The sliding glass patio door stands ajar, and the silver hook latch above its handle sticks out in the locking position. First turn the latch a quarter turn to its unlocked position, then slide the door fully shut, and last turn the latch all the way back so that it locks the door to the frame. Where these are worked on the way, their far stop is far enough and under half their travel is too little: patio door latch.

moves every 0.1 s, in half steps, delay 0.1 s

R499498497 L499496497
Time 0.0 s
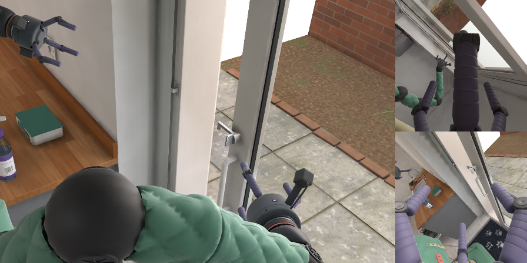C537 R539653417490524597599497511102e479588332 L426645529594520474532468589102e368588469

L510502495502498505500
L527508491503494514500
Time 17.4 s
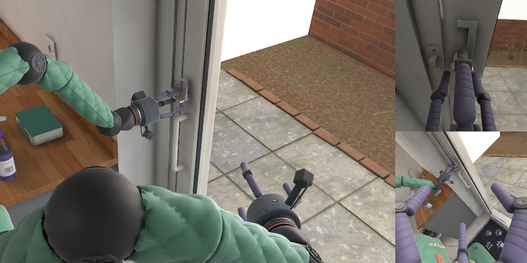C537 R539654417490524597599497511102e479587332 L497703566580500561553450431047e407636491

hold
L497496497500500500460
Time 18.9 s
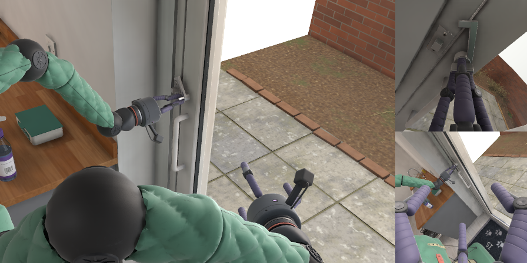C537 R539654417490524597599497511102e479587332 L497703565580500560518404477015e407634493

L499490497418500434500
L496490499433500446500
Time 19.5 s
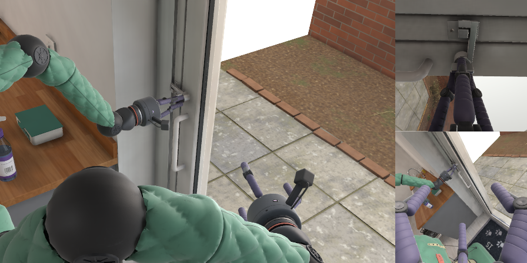C537 R539654417490524597599497511102e479587332 L497703565580500560470413540015e408632494

hold
hold
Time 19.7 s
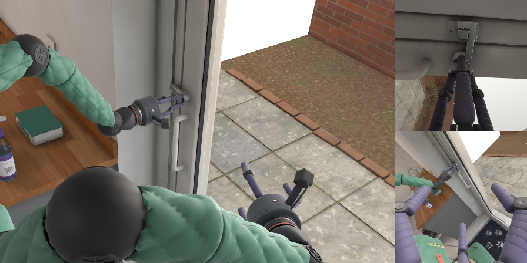C537 R539654417490524597599497512102e479587332 L497702565579500561468415541030e408632494

hold
hold
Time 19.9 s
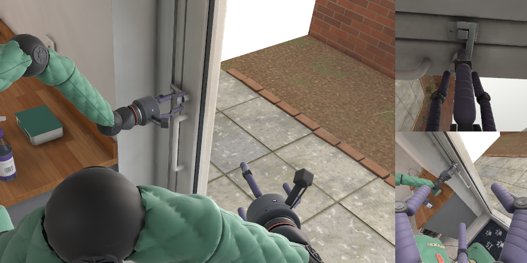C537 R539653417490524597599497512102e479587332 L497702565579500561468415541046e408632494

hold
hold
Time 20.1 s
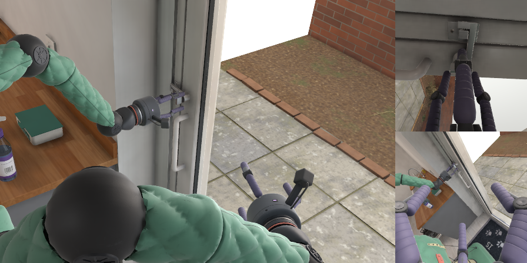C537 R539654417490524597599497512102e479587332 L497702565579500561468415541046e408632494

hold
L481496487500500500508
L463498472500500500529
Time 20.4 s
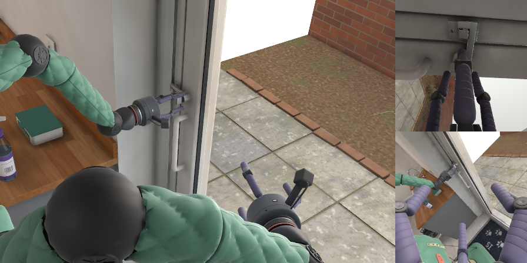C537 R539654417490524597599497512102e479587332 L497702565579500561468415541046e408632494

L439498452
L424498440500502500540
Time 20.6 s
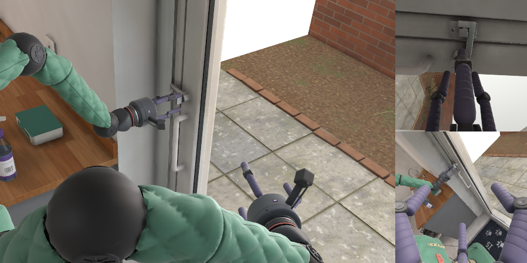C537 R539654417489524597599497512102e479587332 L493703562579500561468415541046e406631494

L421496437500502500540
L427496444501500498540
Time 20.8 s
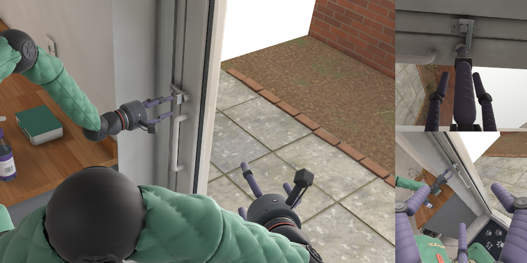C537 R539654417489524597599497512102e479587332 L486703557580500561469415542059e402628492

L443496452501500498534
L456498463
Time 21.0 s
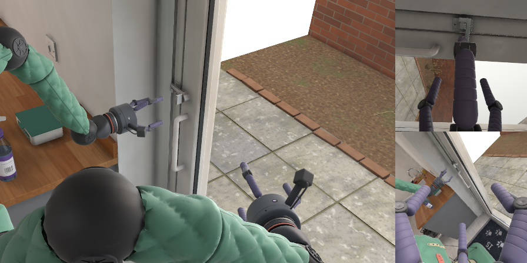C537 R538653417490524597599497512102e479587332 L480702552579500561468415542096e398626490

L474498478
hold
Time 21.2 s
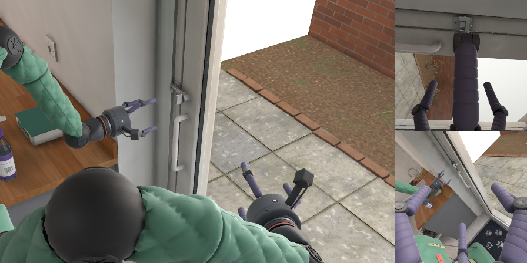C537 R539654417490524597599497512102e479588332 L476702549579500561468415542102e395625489

hold
hold
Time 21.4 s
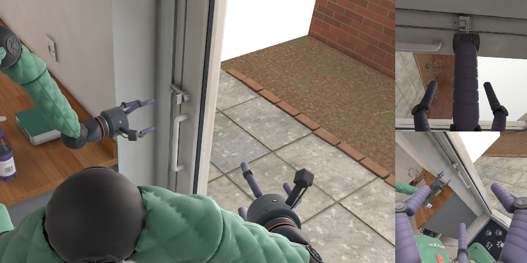C537 R539654417490524597599497512102e479588332 L475702548580500561468415542102e395624488

hold
hold
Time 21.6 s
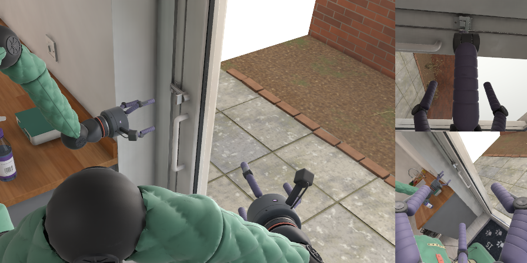C537 R539654417490524597599497512102e479588332 L475703548580500561468415542102e395624488

hold
hold
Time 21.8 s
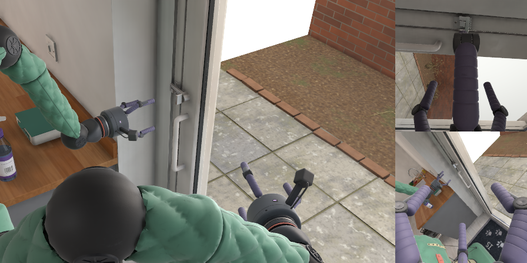C537 R539654417490524597599497512102e479587332 L475703548580500561468415542102e395624488

hold
hold
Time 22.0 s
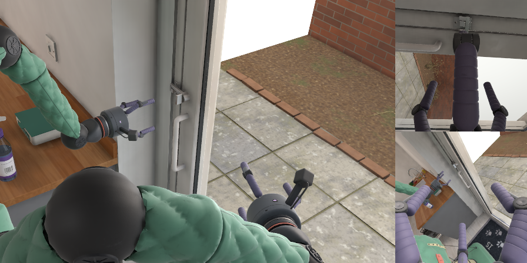C537 R539654417490524597599497512102e479587332 L475703548580500561468415542102e395624488

done
